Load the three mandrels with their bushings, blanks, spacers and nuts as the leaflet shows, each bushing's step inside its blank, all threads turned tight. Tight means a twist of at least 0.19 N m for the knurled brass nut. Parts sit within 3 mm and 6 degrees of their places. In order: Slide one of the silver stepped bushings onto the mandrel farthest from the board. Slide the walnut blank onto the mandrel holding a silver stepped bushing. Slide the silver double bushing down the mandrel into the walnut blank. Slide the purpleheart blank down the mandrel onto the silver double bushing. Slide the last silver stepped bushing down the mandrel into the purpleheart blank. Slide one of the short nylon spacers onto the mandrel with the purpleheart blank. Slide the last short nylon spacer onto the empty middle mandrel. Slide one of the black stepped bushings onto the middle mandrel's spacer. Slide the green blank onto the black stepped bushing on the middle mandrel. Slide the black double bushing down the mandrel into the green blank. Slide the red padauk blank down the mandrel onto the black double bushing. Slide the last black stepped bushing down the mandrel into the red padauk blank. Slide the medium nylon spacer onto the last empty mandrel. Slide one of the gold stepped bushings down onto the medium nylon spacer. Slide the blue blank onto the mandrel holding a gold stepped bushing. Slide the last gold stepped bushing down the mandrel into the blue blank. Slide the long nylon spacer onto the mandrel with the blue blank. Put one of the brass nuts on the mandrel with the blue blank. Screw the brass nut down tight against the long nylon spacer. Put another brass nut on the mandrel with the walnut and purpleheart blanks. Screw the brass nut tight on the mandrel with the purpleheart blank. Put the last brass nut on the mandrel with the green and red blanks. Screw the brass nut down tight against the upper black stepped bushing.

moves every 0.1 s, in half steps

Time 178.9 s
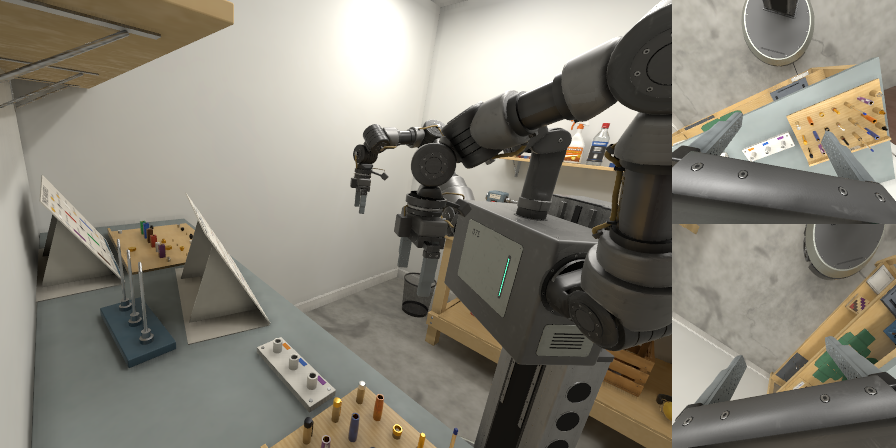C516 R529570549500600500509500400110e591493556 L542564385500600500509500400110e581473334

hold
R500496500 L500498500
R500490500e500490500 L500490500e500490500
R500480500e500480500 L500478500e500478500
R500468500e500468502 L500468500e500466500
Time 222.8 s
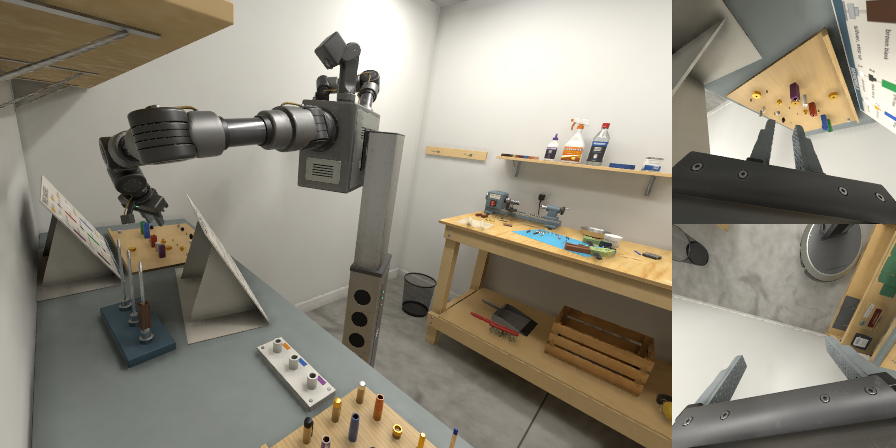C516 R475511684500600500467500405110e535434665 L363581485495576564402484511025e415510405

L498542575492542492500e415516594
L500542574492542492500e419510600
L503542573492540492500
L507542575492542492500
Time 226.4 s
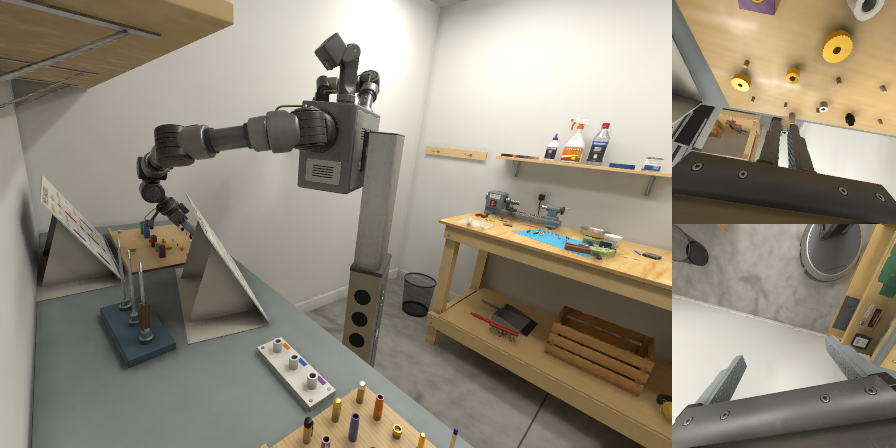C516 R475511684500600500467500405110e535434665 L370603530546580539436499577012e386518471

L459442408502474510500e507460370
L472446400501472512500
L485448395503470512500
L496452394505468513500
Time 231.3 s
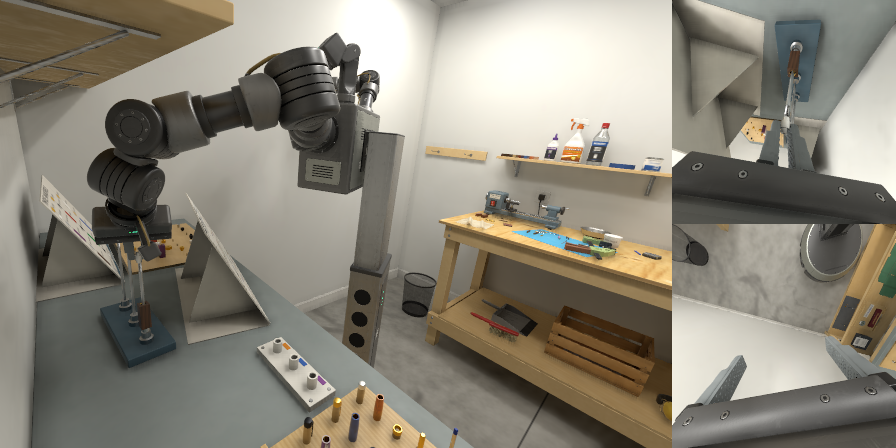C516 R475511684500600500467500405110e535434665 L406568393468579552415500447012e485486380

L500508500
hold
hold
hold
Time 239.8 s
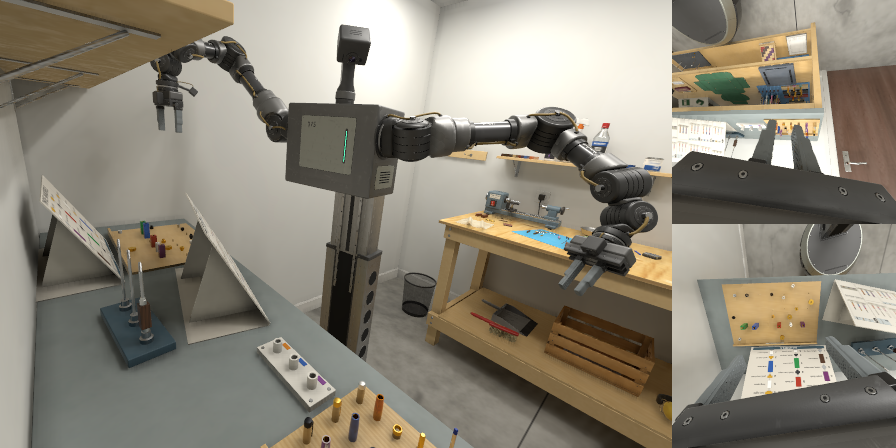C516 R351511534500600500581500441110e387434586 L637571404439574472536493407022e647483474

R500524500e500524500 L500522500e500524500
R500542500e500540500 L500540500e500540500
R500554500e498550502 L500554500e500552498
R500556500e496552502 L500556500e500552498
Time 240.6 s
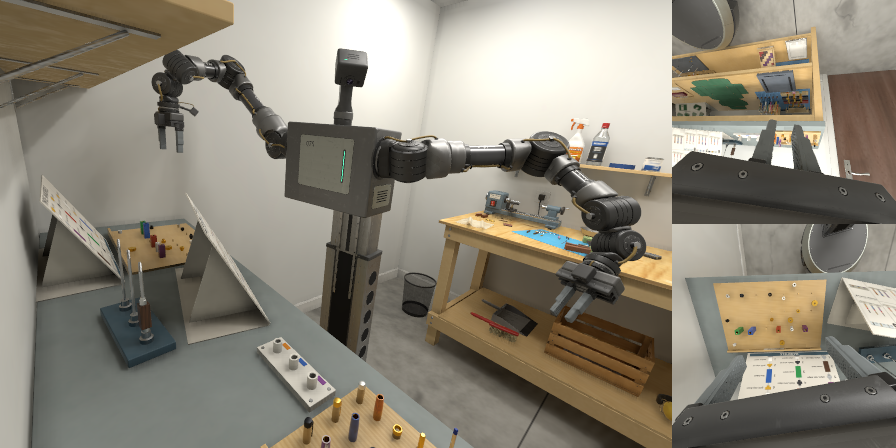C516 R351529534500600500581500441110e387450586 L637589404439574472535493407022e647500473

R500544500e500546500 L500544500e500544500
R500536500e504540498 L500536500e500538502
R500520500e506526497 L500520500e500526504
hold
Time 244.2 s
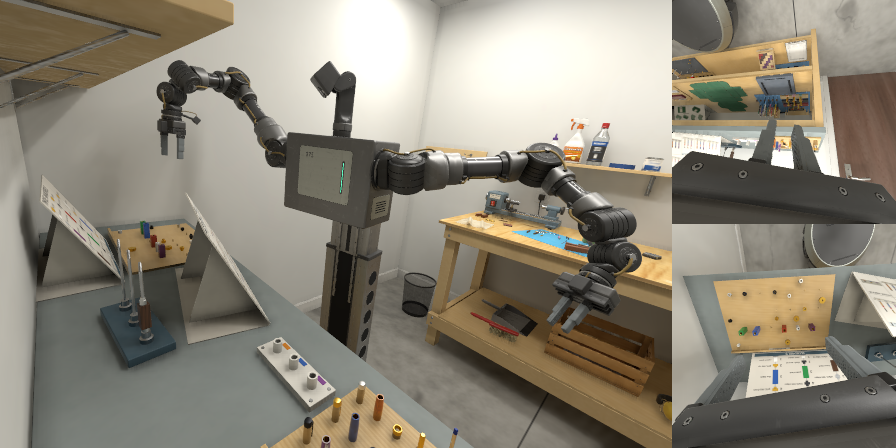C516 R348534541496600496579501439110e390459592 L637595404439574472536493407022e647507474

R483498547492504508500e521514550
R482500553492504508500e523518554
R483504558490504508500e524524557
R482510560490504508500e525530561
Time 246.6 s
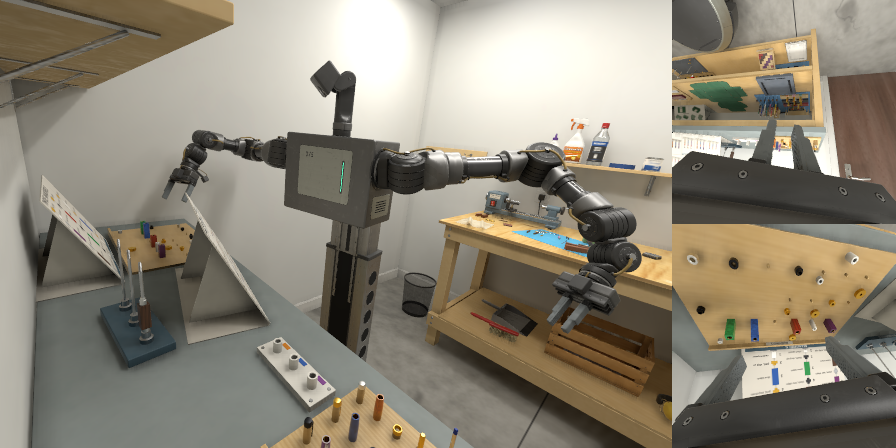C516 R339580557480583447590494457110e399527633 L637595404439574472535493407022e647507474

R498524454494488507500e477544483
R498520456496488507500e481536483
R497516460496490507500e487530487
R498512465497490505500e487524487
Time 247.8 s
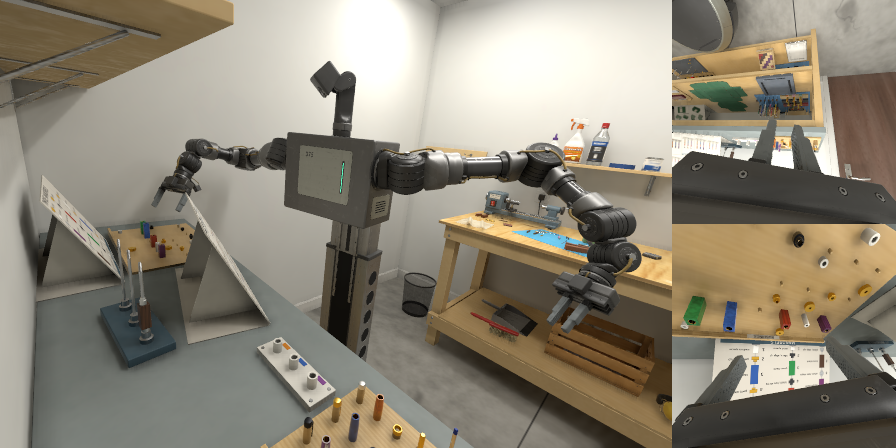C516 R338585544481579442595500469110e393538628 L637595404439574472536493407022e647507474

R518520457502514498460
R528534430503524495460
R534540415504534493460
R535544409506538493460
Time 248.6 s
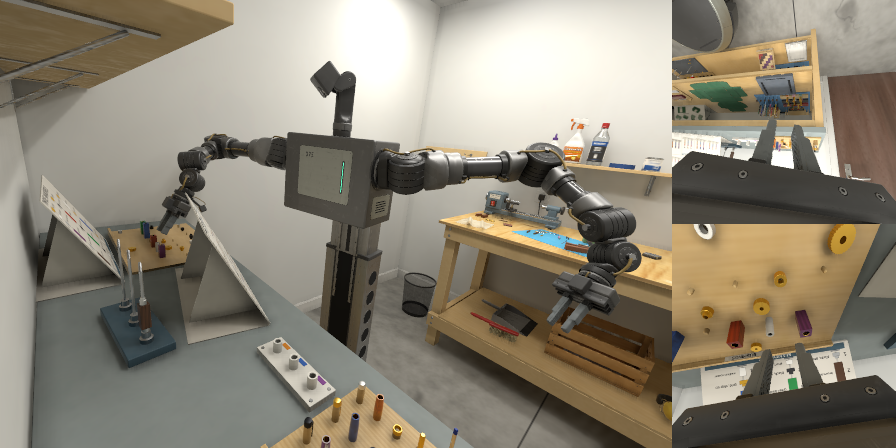C516 R349600515464584459574499433032e368524602 L637595404439574472536493407022e647507474

R523534435504520499500
R515520462
R505506485
hold
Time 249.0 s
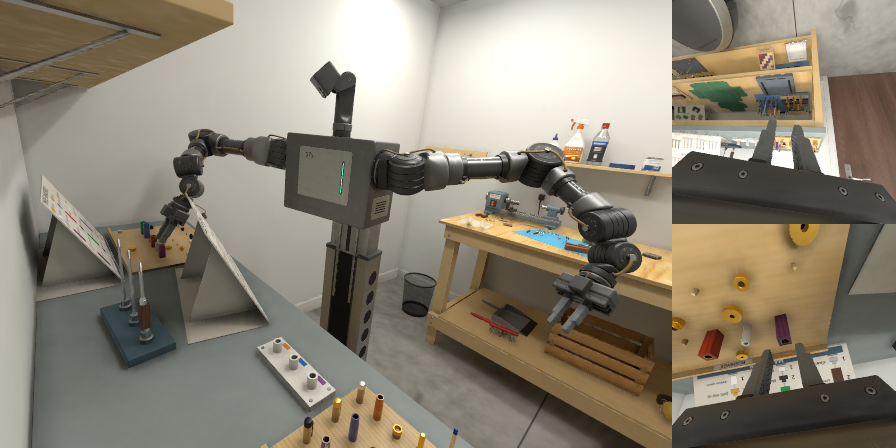C516 R352605505461585464568500426032e359521585 L637595404439574472535493407022e647508474

hold
hold
hold
hold
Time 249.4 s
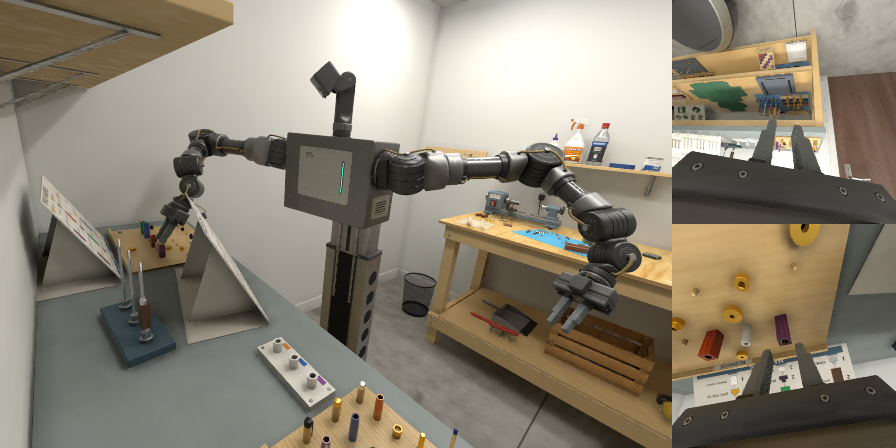C516 R352605505461585464568500427032e359521585 L637595404439574472536493407022e647508474

R501524496
R501544494
R501550496
R500536498
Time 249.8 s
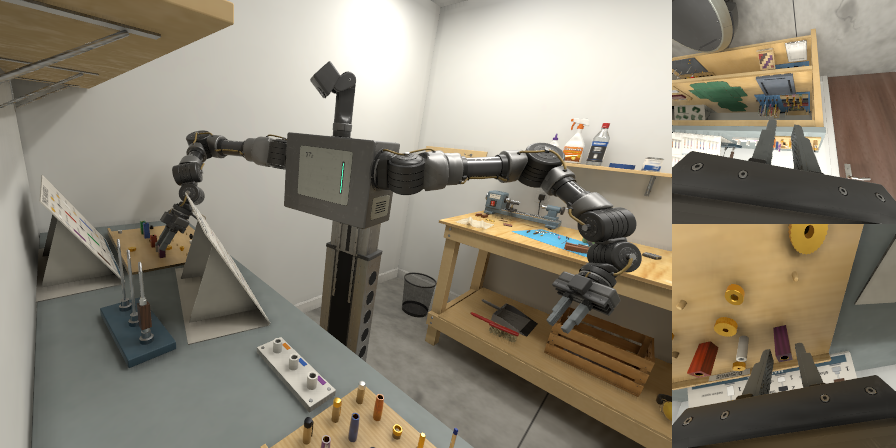C516 R352612505461585464568500426032e358523583 L637595404439574472536493407022e647508474

R500520500
hold
hold
R500500500500500500481
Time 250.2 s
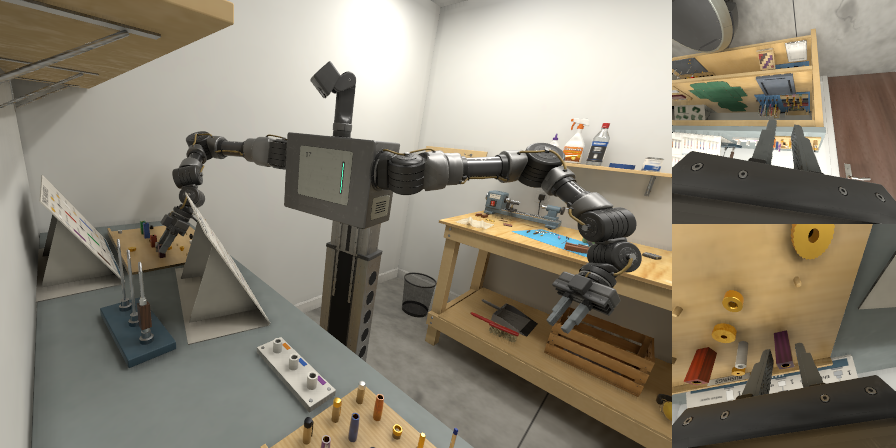C516 R352613505461585464568500427032e358524582 L637595404439574472536493407022e647508474

R500500500
hold
hold
hold
hold
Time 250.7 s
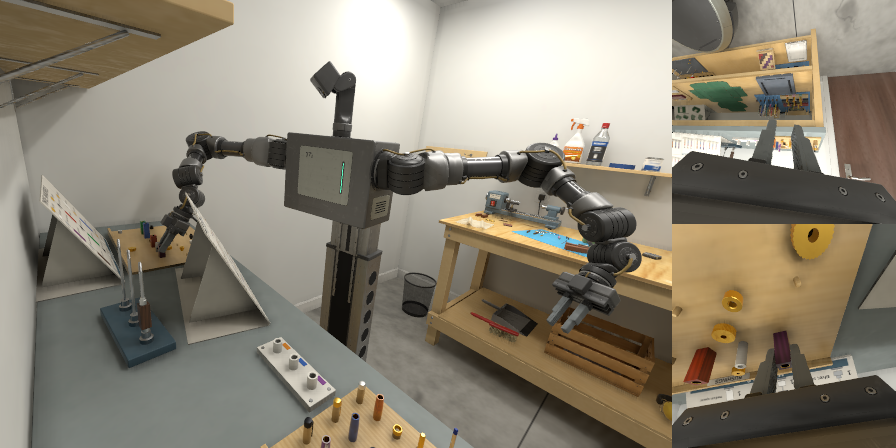C516 R352613505461585464568500427018e358524582 L637595404439574472536493407022e647508474

R500496500
R500480500500498500500
R497460493500494500500
R484444470498484500500
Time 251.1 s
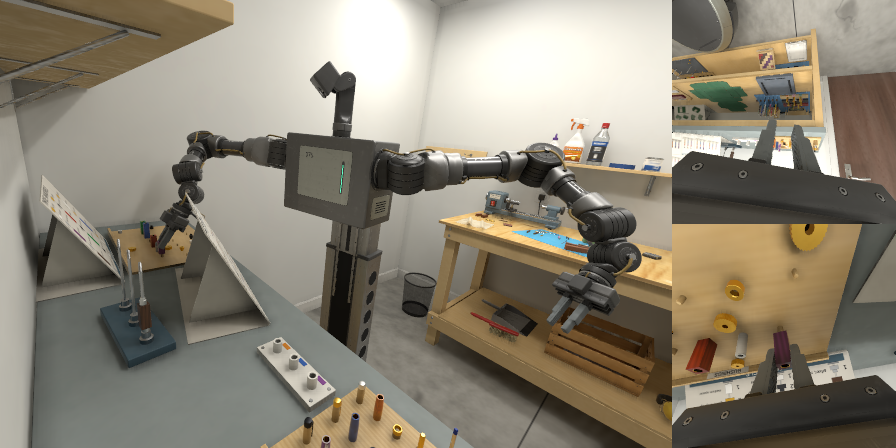C516 R352608504462585463570500429018e359523584 L637595404439574472536493407022e647508474

R474438445498472500500
R473440420500464500500
R483444404500460502500e488468452
R498448399498458502500
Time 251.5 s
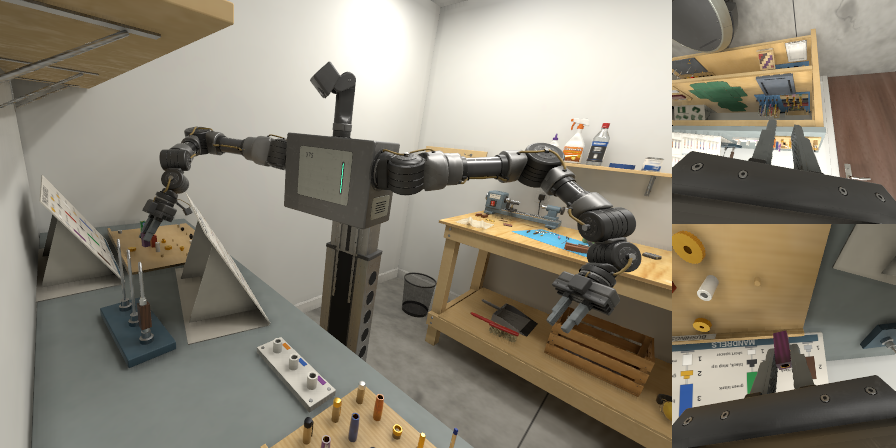C516 R348597488472584454585500447018e357519579 L637595404439574472536493407022e647508474

R512450404497456503500
R523452409495456503500
R530456412495458503500
R536456414498458502500
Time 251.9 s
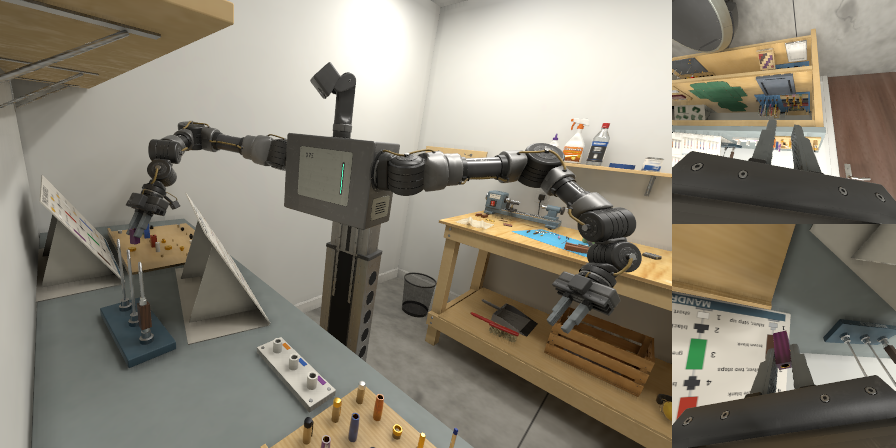C516 R352588470485583446597501474018e355514568 L637595404439574472536493407022e647508474

R542456415498458502500
R547458418498458502500e497472432
R551458419499458504500e499470430
R555458422499456504500e503470425
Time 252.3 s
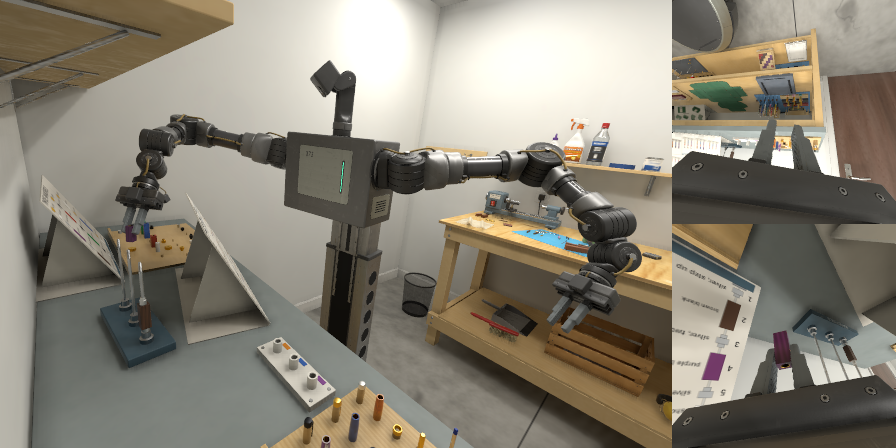C516 R360581456498582443600502499018e354509555 L637595404439574472535493407022e647507474

R559460421500456502500e508470422
R563456420500458500500
R568458417502458500500
R571456414502458500500
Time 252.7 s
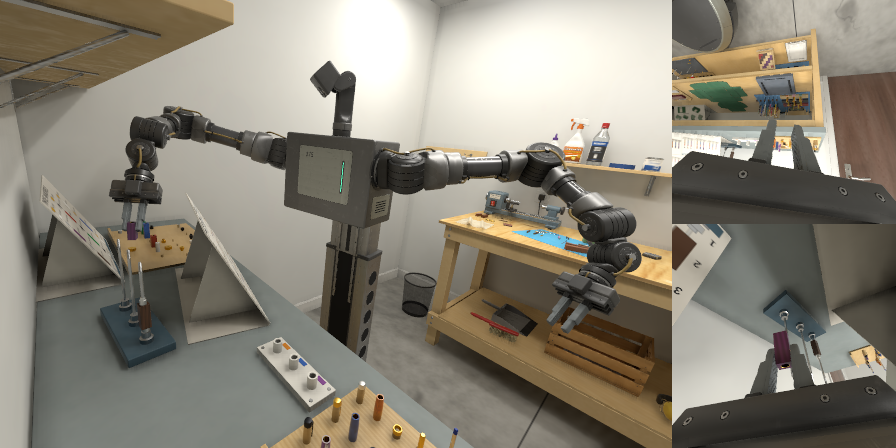C516 R374572438515583446595503532018e357503539 L637595404439574472535493407022e647507474

R573458412504458501500
R575458412504460501500e541464392
R578458411504462501500e550464390
R576462409504466499500e558470390
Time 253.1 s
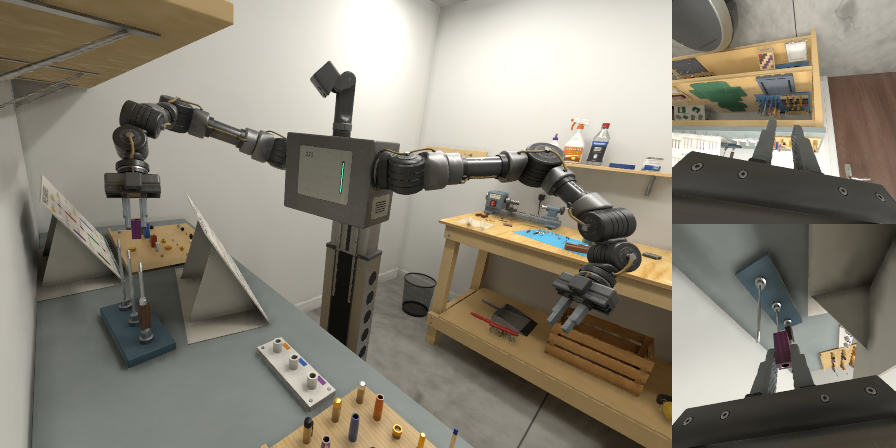C516 R389564421529584455583502556018e364496518 L637595404439574472536493407022e647507474

R577466407502468498500e567476386
R571472403502472498500
R563478404500476500500
R549488413500482500500
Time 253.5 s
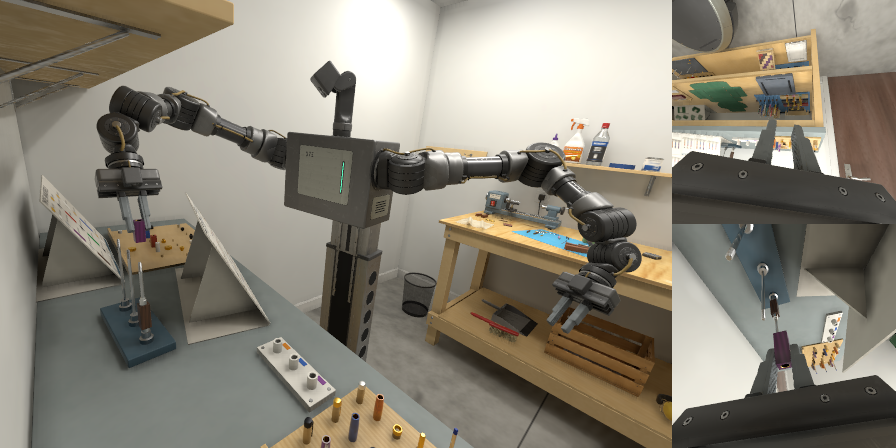C516 R402559402537585462571500571018e378493496 L637595404440574472536493407022e647507474

R530496429500488500500
R514500458500494500500
R504502482
R498500498
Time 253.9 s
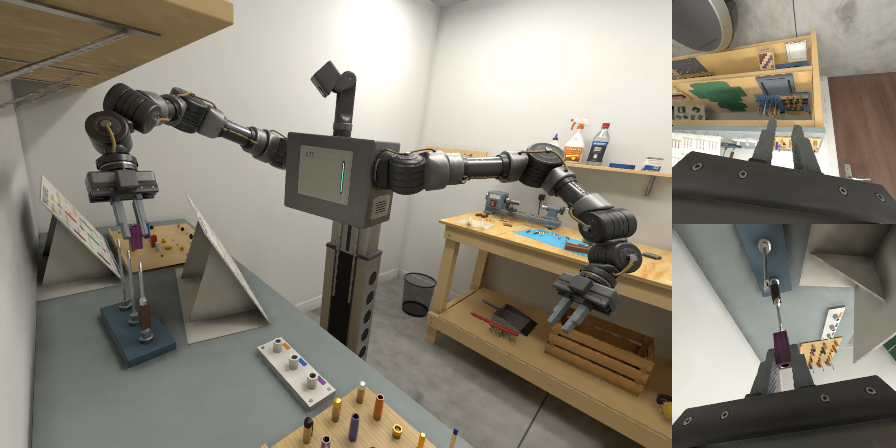C516 R405559394539585464568500573018e388494485 L637596404439574472536493407022e647507474

hold
hold
hold
hold
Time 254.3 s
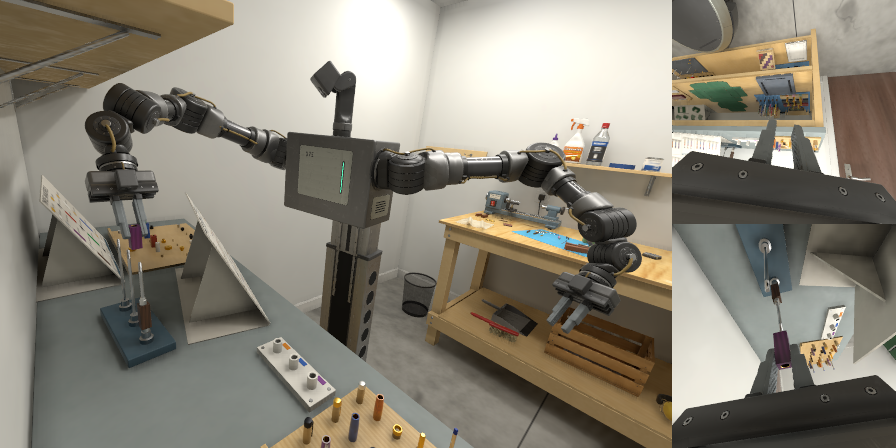C516 R405559394539585464568500573018e388494485 L637595404439574472536493407022e647507474

hold
R505508495
R513514487
R519520480
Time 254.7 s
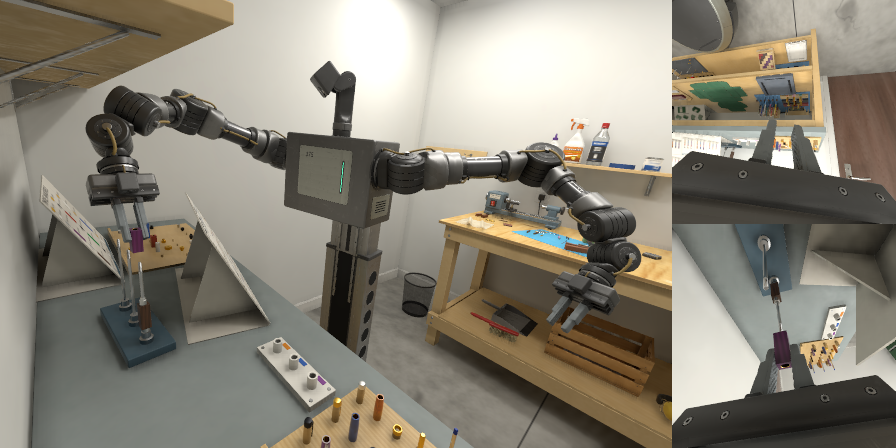C516 R406560393539585464568500573018e389495483 L637595404439574472536493407022e647507474

R519518480
R511514486
R506508493
R500502500
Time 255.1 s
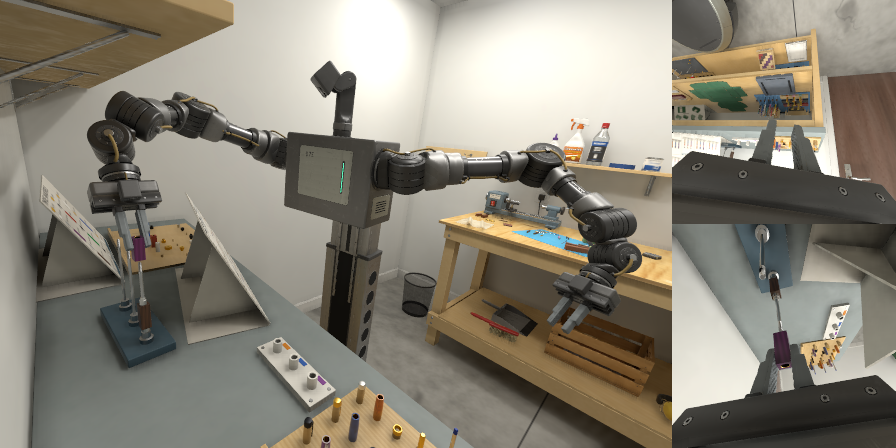C516 R409563390539585464568500573018e392497480 L637595404439574472536493407022e647507474

hold
hold
hold
hold
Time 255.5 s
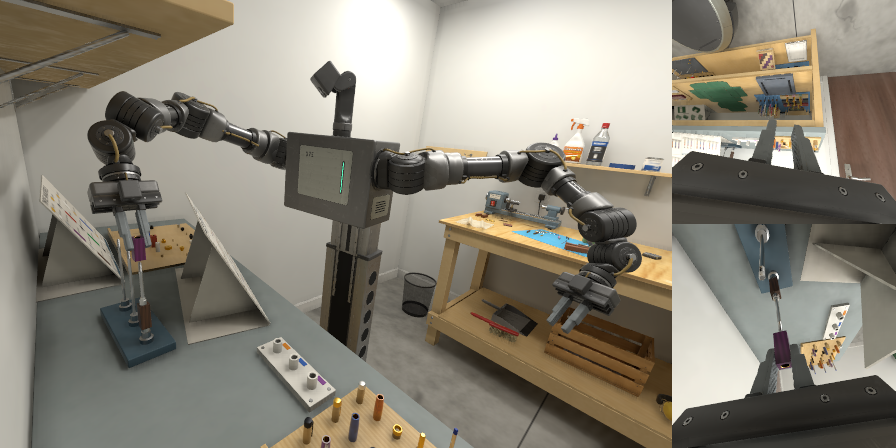C516 R409563390539585464568500573018e392497481 L637595404439574472536493407022e647507474

R500502498
R502506498
R502510498
R502512498
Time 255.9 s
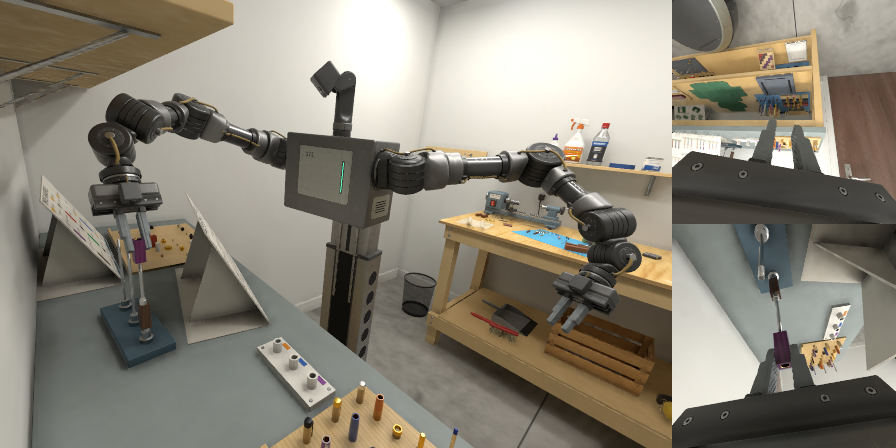C516 R409564390539585464568500573018e392498480 L637595404439574472536493407022e647507474

R500512500
R500510500
hold
hold
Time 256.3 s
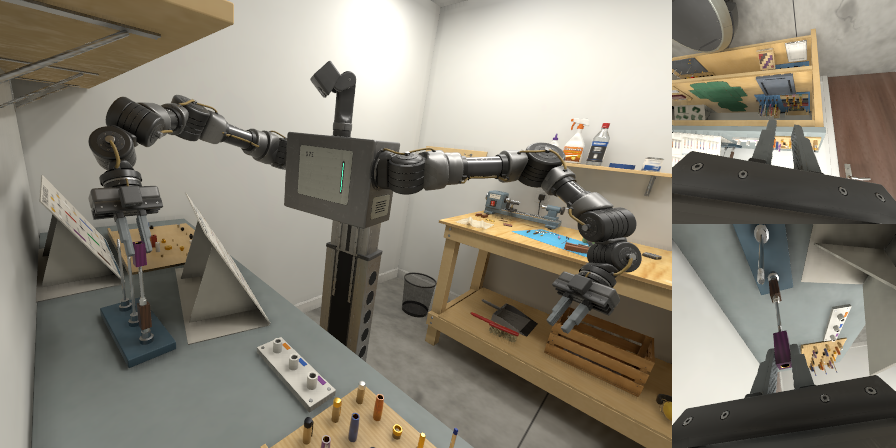C516 R409566390539585464568500573018e392499480 L637595404439574472536493407022e647507474

R500502500
hold
hold
R500518500
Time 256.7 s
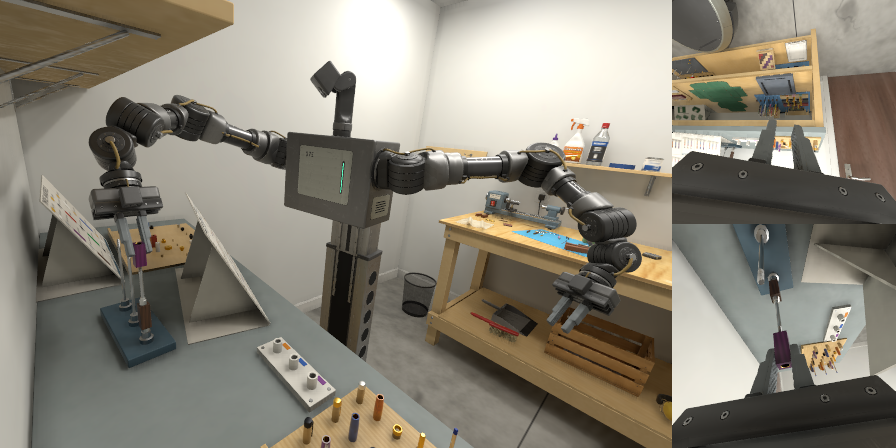C516 R409566390539585464568500573018e392499480 L637595404439574472535493407022e647507474

R500540500
R500568500
R500578498
R500570498
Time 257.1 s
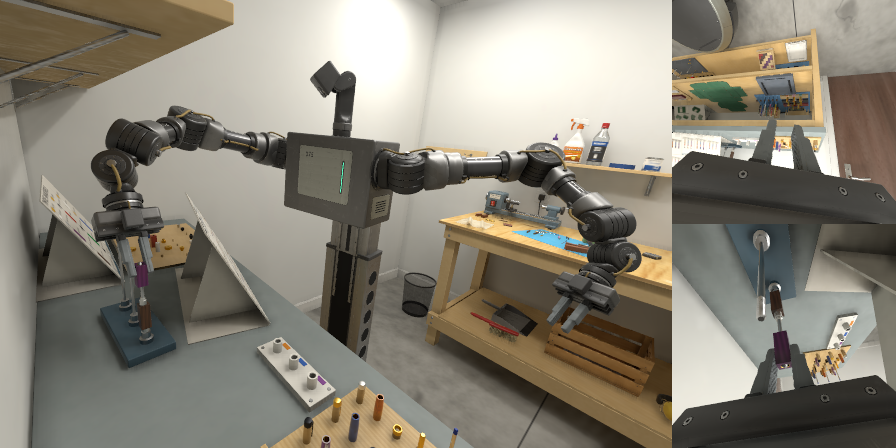C516 R409579390539585464568500573018e390506479 L637595404439574472535493407022e647507474

R500552498
R500534498
R500522498
R500512498
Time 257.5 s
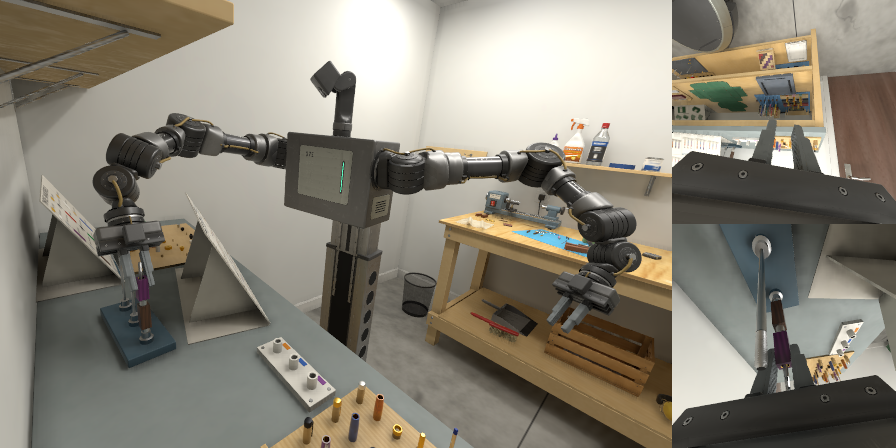C516 R409585390539585464568500573018e390511478 L637595404439574472535493407022e647507474

hold
hold
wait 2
R502500498498500500510
hold
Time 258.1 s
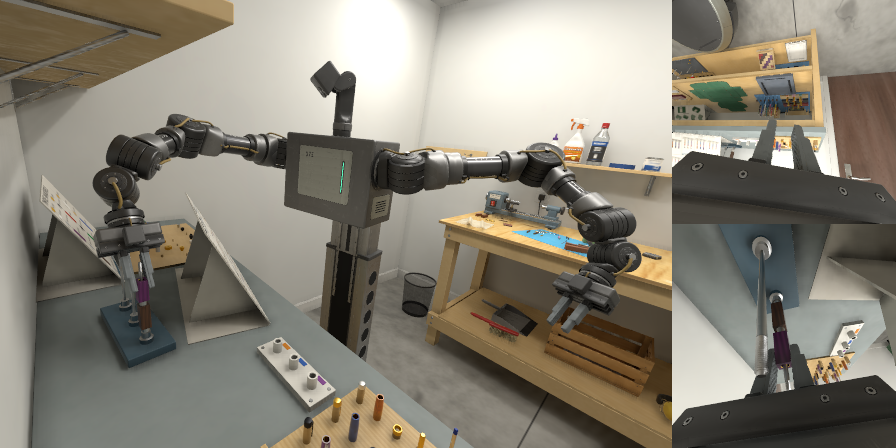C516 R409585390539585464568500573018e390512478 L637595404439574472536493407022e647507474

hold
R500498498
hold
hold
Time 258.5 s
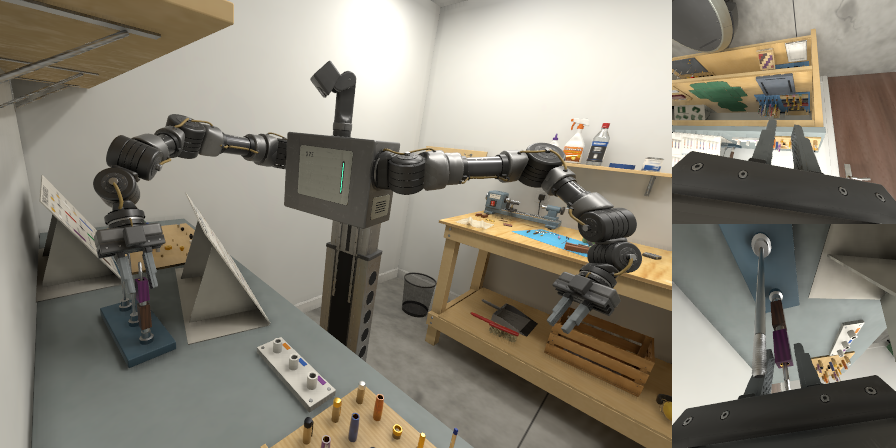C516 R409585390539585464568500573028e390512478 L637595404439574472536493407022e647507474

R498490502
R500472500
R498454502e501464506
R494442507
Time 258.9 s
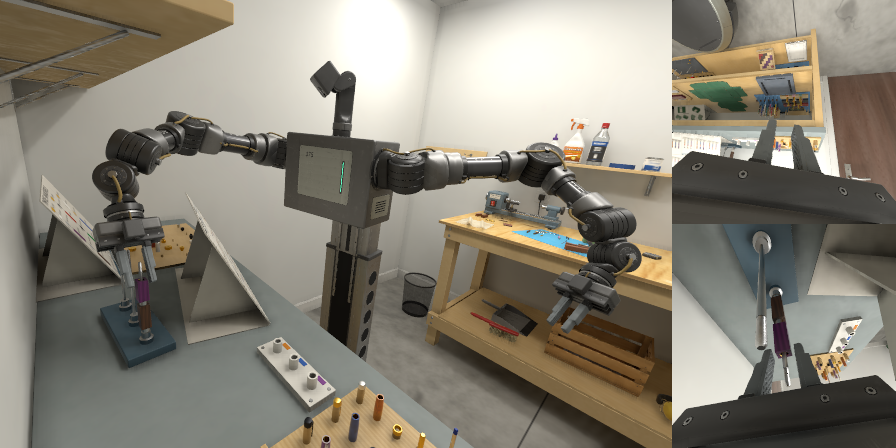C516 R409581390539585464568500573028e390508479 L637595404439574472536493407022e647507474

R480436526500504500497
R460436550500508500500
R440444575498510500500
R432456591496510499500
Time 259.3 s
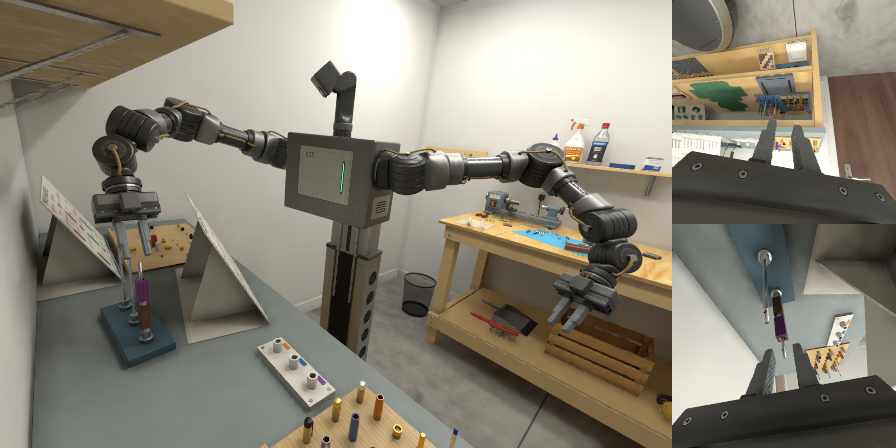C516 R402569398537585462571501570025e382500489 L637596404439574472535493407022e647507474

R434470602496510499500e421474611
R437480605496510501500
R441486606496510501500
R443492606496512501500
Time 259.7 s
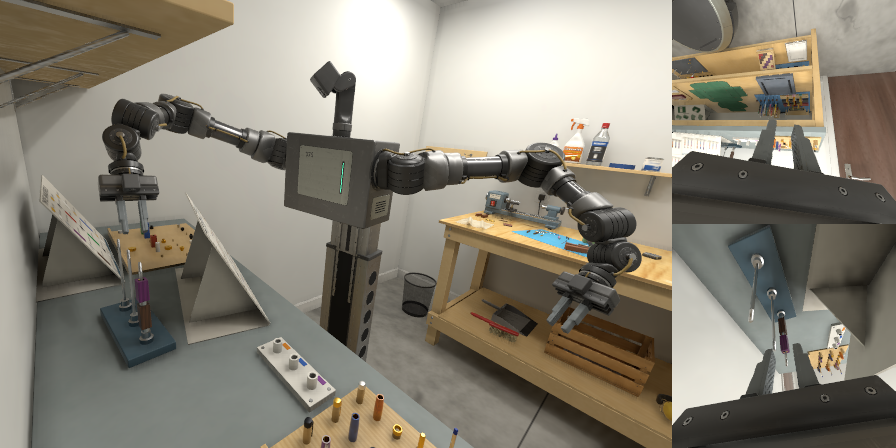C516 R391564415534583457576504565025e367496512 L637595404439574472535493407022e647508474

R445498608496512499500
R445502608494512499500e459508626
R444504610494514501500
R448506611494514501500
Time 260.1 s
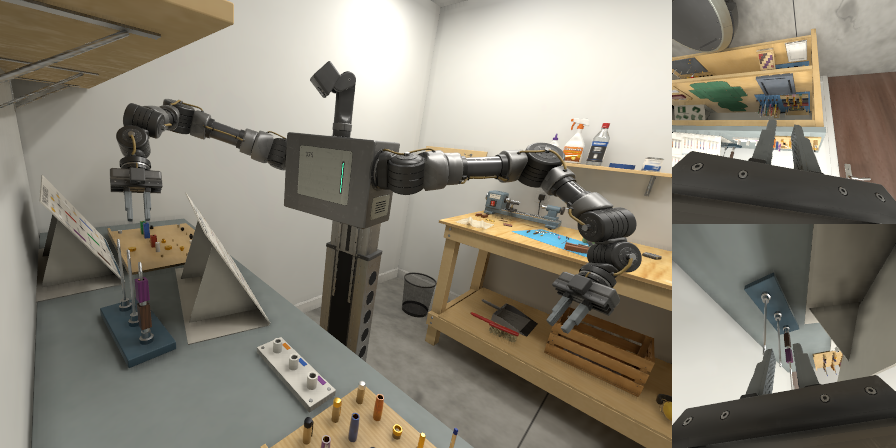C516 R379564439529581450582507557025e358498537 L637595404439574472535493407022e647507474

R450510610494514501500
R450512610496514499500
R450516612496516499500
R452516610496516499500e509534625
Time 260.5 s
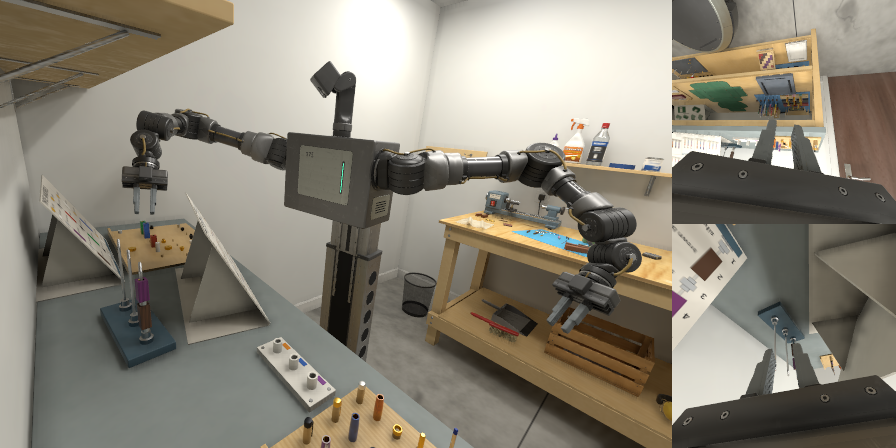C516 R369566461523579444587509548025e356504562 L637595404439574472535493407022e647507474

R454520611496518499500e517538625
R456520611497518497500e524544618
R456522611497518497500e532552614
R456524611497518497500e541550610
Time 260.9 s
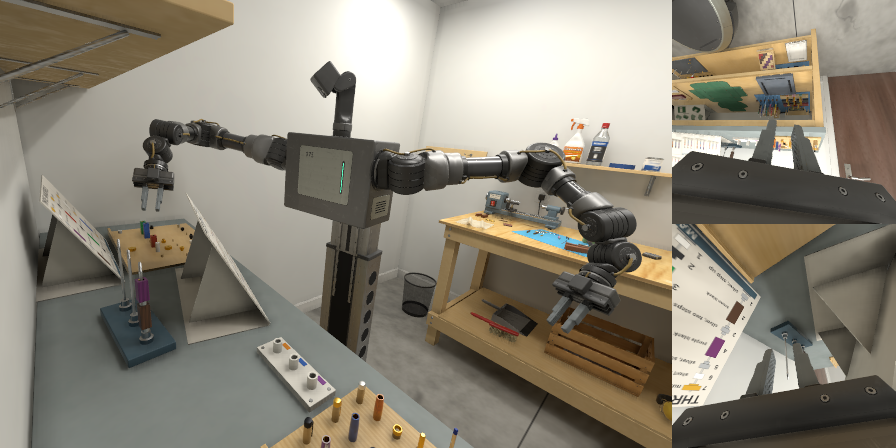C516 R360570482517577439593509537025e360513586 L637595404439574472536493407022e647507474

R456528611498520498500
R458528612499520496500
R460530614501520496500
R460530612501520496500
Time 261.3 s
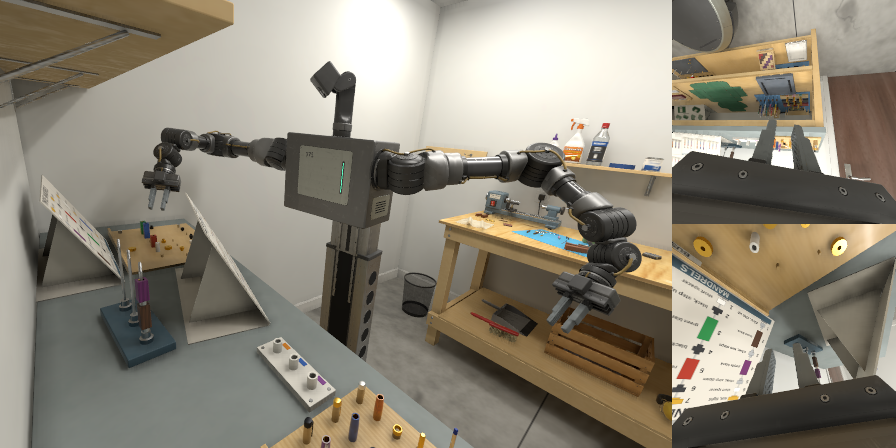C516 R353575502511576436596507526025e370524606 L637595404439574472535493407022e647507474

R460532612503520497500
R460534612503520497500
R460536612503522497500
R460538612503522497500
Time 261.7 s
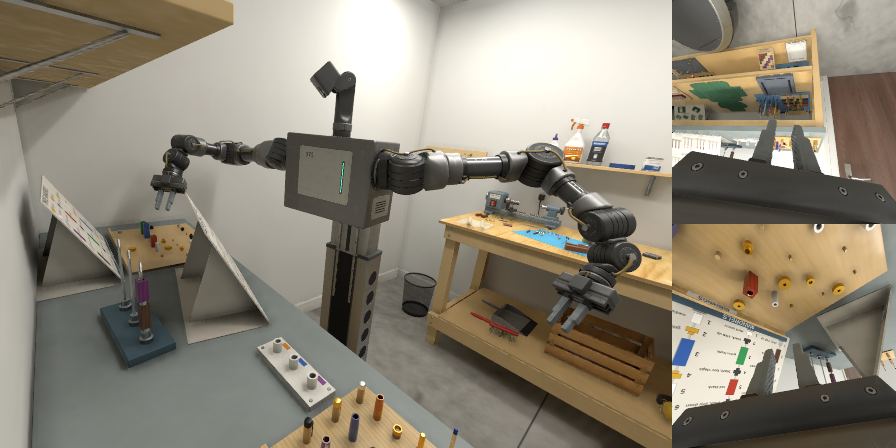C516 R345581524504576436599505513025e381534618 L637595404439574472536493407022e647507474

R460540612503520497500e546528539
R462542612503518497500e543522534
R463542609503518497500e540516530
R465544609503518497500e535500528
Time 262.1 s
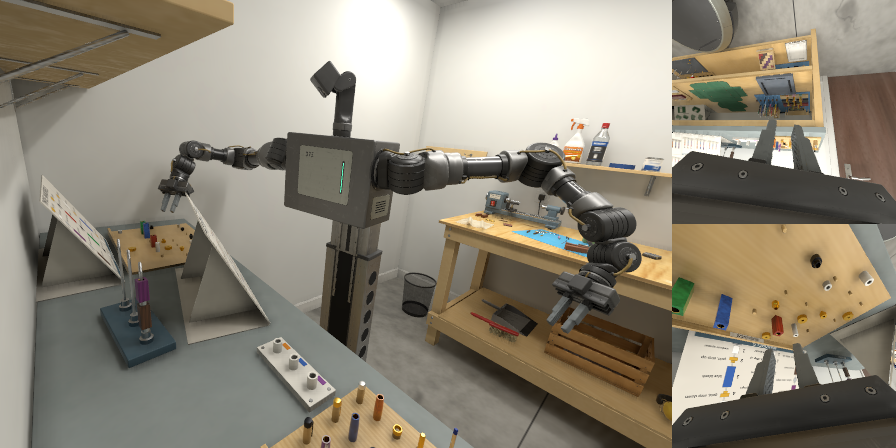C516 R337590548497577437600502498025e390538626 L637595404439574472536493407022e647507474

R465546609505516497500e530486523
R465548609504516499500
R465550607502514498500
R468554606500512498500
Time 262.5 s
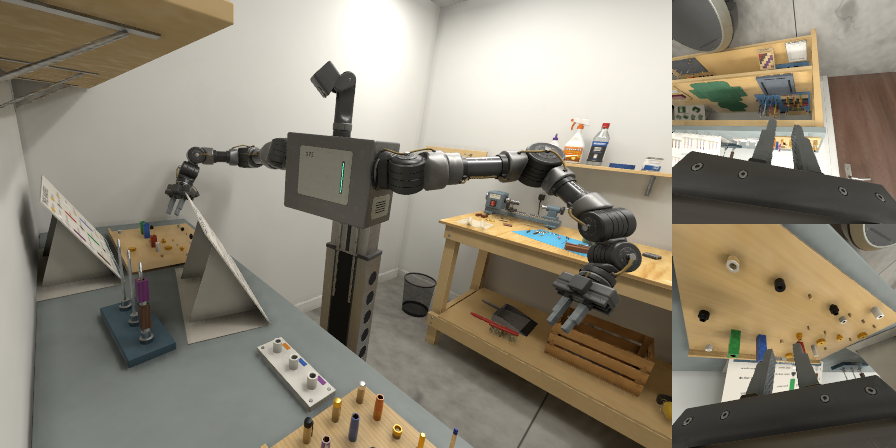C516 R331599570492578439599500487025e395536630 L637595404439574472536493407022e647507474

R470550596502510500500
R476542577502508500500
R485530550
R492516525
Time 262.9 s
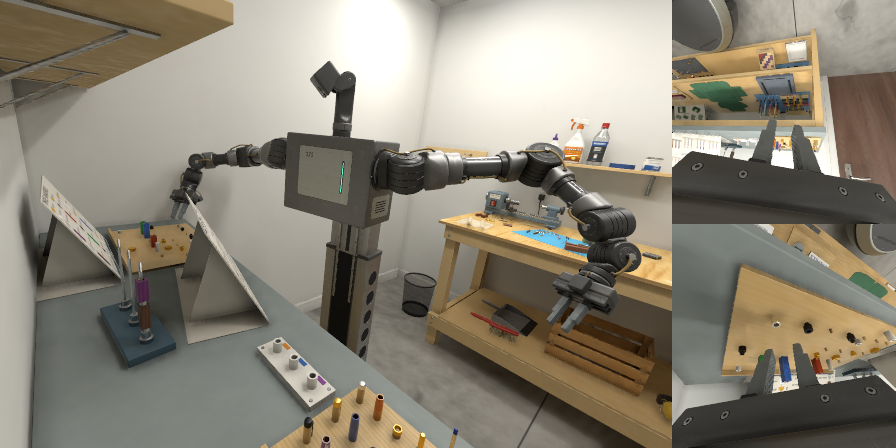C516 R326608585489579439598500482025e394535629 L637595404439574472535493407022e647507474

hold
R500500502
hold
hold
R500522502
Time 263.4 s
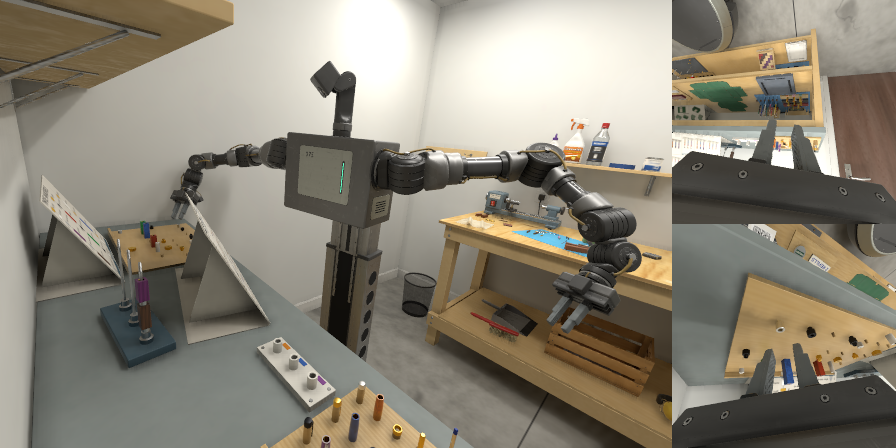C516 R326608587489579440598500482025e394535629 L637595404439574472535493407022e647507474

R502542502
R502546502
R502534500e499520496
hold
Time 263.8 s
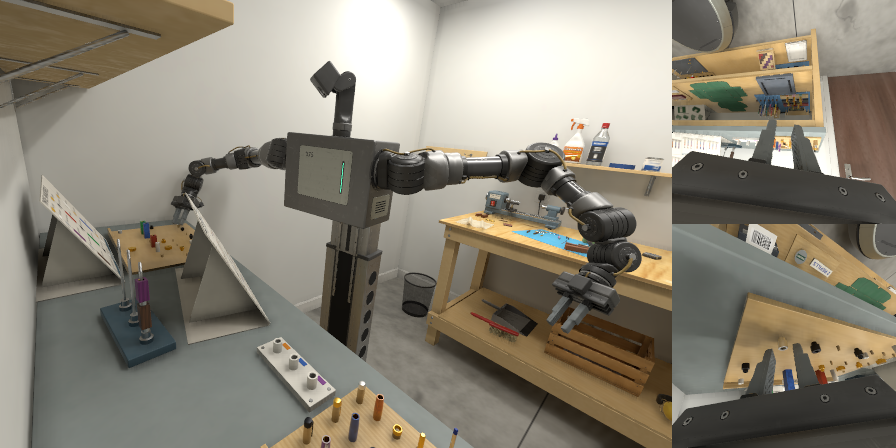C516 R326616587489579440598500482025e393537628 L637595404439574472535493407022e647507474

R500506500
R500500500
R500500500500500500483
hold
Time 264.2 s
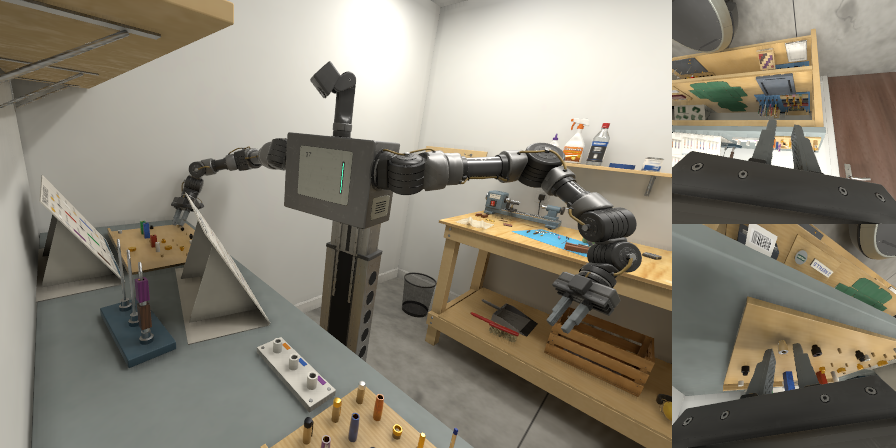C516 R326616587489579440598500482020e393538628 L637595404439574472536493407022e647508474

hold
hold
R500496500
R500482498
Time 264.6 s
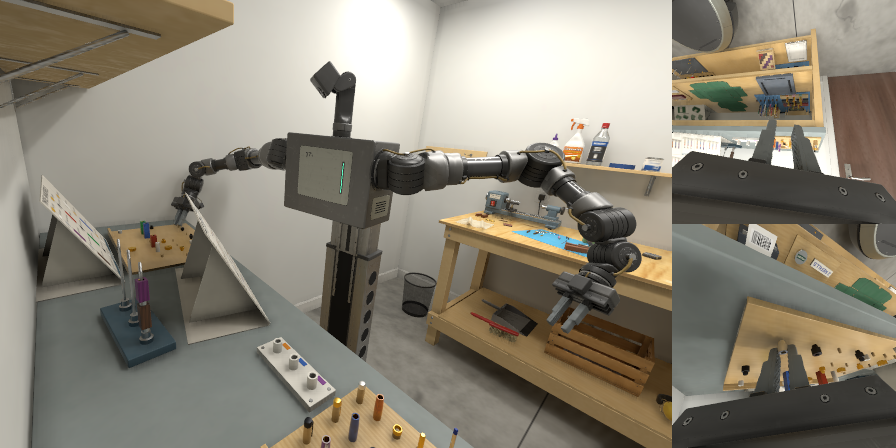C516 R326616587489579440598500482012e393538628 L637595404439574472536493407022e647508474

R502464492
R509452467500498500500
R516448440500496500500
R524450411500492498500
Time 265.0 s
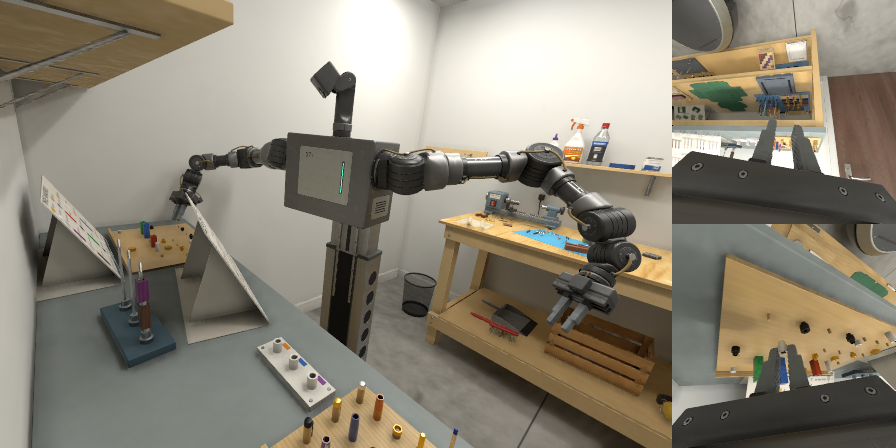C516 R328607579490579440599500484012e395537630 L637595404439574472536493407022e647508474

R530454396500490498500
R532458388501488496500e485506486
R532460388499488496500
R534462387499486494500
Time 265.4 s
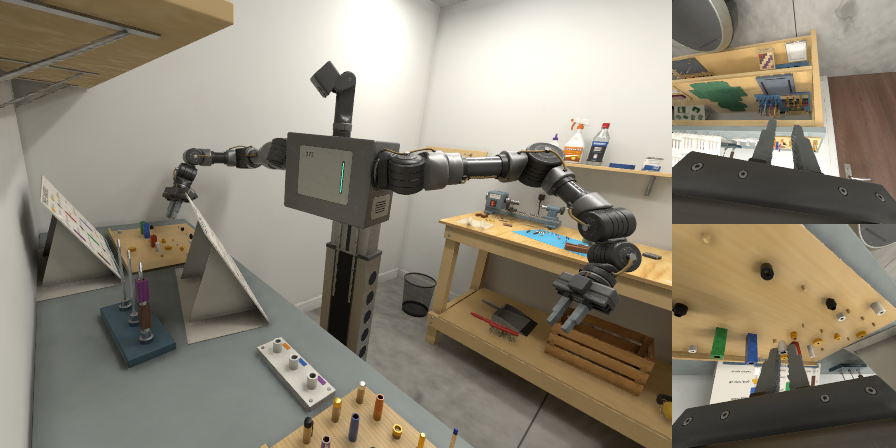C516 R334599558496580440600498491012e392537628 L637595404439574472536493407022e647507474

R536464387499486494500
R538462388501484494500
R538462388501484494500
R538464386499484494500
